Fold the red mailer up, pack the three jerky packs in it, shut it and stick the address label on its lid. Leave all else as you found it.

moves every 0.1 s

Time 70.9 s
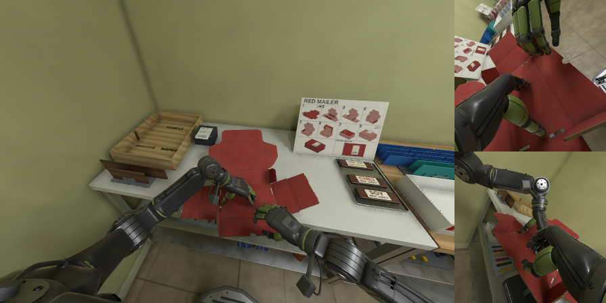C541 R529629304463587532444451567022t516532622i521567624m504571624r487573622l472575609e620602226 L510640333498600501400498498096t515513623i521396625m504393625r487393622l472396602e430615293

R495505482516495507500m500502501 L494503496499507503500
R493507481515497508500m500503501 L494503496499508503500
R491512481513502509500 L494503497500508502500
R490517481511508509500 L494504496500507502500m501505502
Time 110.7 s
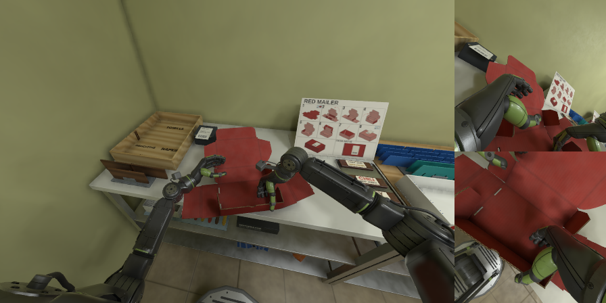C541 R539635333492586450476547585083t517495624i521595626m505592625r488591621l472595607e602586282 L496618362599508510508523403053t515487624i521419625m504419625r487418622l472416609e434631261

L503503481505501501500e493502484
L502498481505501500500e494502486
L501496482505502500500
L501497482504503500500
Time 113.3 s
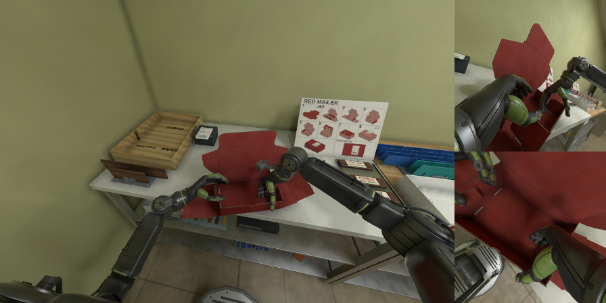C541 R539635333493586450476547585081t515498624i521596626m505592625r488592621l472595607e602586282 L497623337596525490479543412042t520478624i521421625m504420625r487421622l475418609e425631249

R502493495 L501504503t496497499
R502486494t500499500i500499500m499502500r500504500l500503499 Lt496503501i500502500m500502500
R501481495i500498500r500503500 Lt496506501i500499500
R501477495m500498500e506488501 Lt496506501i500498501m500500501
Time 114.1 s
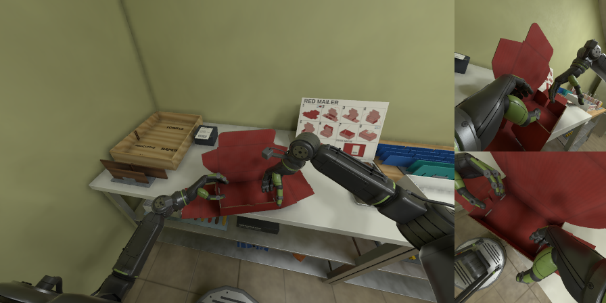C541 R541618329493586450476548585081t515499624i521595626m504595625r488595621l472597606e606579282 L497623337596525490480543412039t519477624i521423625m504422625r487421622l476418609e425631249

R518484498508486501500t500512500i500489500m500488500r500488500l500492503
R522488498510483502500t500511500i500489500m500488500r500488500l500489502
R522489499510483502500t500511500i500489500m500488500r500488500l500487501
R522491499510483502500t500510500i500488500m500488500r500488500l500488500
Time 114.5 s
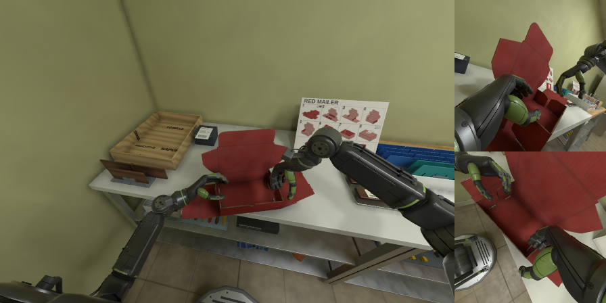C541 R548613329500591459458537583054t515512624i521582626m504581625r488581622l472586609e613576276 L496623337596526490479543412040t519478624i521423625m504422625r487421622l476418609e425631249

R523491500511484502500t500509500i500488500m500489500r500489500l500489500 Lt496506500
R524492499510484502500t500509500i500494500m500495500r500495500l500495500
R524493500510484502500t500499500m500499500r500497500l500494500
R524494500510484502500t501510498i500493498m500496499
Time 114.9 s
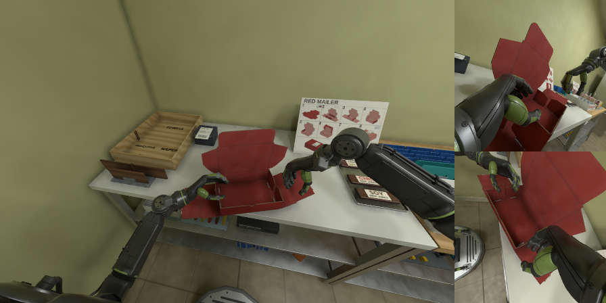C541 R560609330506597477435521573031t515523625i521569626m504569625r488569622l472573609e620575267 L496623337596526490479543412041t520478624i521423625m504422625r487421622l476418609e424631249

R524494500510485502500t500503500i500498500m500498500
R525494501510485502500t501512498i500494499m500498500
R525496502510485502500t499498501i500502501m500501501
R529500507510485505500
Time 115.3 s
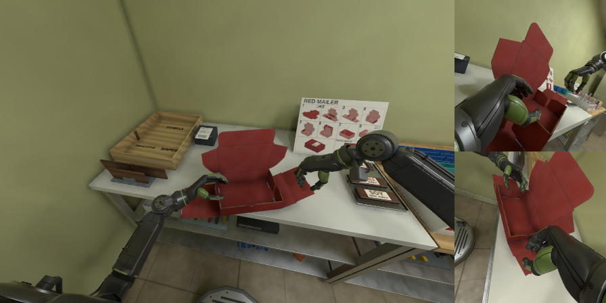C541 R571607331507600494419509559020t516531623i521564625m504567625r488568622l472570609e625575259 L496623337596526490479543412041t520478624i521423625m504422625r487421622l476418609e424631250

R533505511510486508500t499495501e506502485
R536509515510487510500i500501500e503505489
R536510517511487511500e499508496
R532511516510488512500
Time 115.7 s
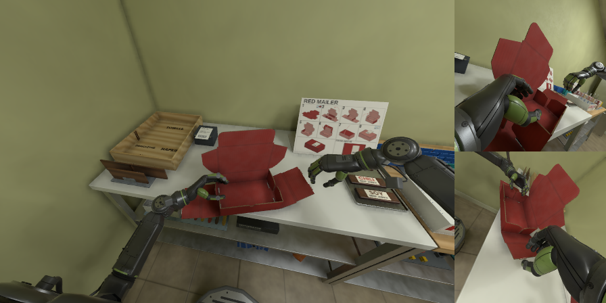C541 R586611338492599509409489541026t515526625i521567626m504568626r488568622l472570609e626577255 L496623337596526490479543412041t520478624i521423625m504422625r487421622l476418609e424631250

R527511513509491513500
R517514507508495515500
R509517502506499517500
R505519500505501518500
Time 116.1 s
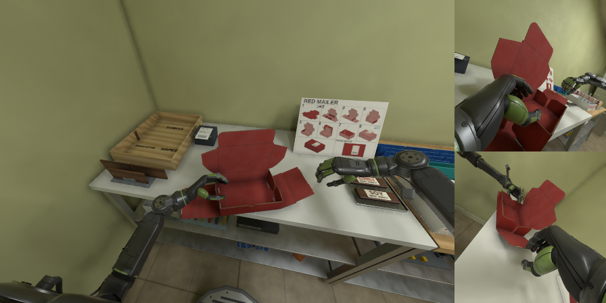C541 R594617342468593518412463531026t515526625i521567625m504568626r488568622l472570609e623584256 L496623337596526490479543412041t520479624i521423625m504422625r487421622l476418609e424631249

R505520500505501519500
R504521500504501521500
R502521500503502520500
R500513500502501512500
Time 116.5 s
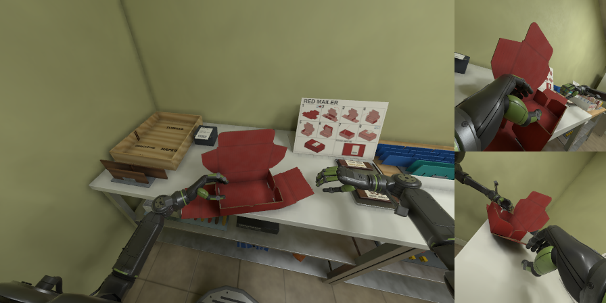C541 R595626342442577525428437529026t515526625i521567625m504568626r488568622l472570609e616593258 L496623337596526490479543412041t520479624i521423625m504422625r487421622l476418609e424631249

hold
R499498500500500500500
hold
hold
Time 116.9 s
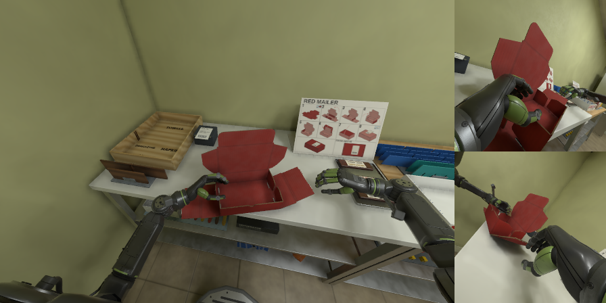C541 R595627342439575525431434529026t515526625i521567625m504568626r488568622l472570609e615594259 L496623337596526490479543412041t520479624i521423625m504422625r487421622l476418609e424631249

R495505505499502498500 L499505500500500500500
R491510511499504497500 L499505501501500500500t495505500r500501500l497501501
R489512513499504497500 Lt495504500i500501500m500501500r500502500l497503501
R488510513499504497500 L499505501501500499500m500502500
